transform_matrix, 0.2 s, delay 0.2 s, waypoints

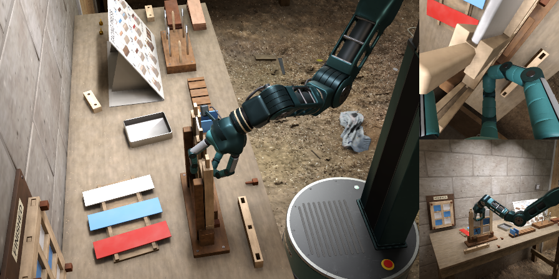R 595 338 1018, 35 3 -94, -93 -8 -35, 21, tips 0 -43 152, 6 3 146, -6 3 146. Base. Camera 662 1165 1926, -6 -72 -70, -100 9 -2
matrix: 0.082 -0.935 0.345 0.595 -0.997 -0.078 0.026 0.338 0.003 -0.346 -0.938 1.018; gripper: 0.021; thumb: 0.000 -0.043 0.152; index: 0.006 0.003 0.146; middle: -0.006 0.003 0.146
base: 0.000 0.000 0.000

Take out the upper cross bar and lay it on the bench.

matrix: 0.071 -0.935 0.348 0.595 -0.997 -0.066 0.026 0.338 -0.001 -0.349 -0.937 1.018; gripper: 0.002; thumb: 0.000 -0.035 0.156; index: 0.000 0.000 0.142; middle: 0.000 0.000 0.142
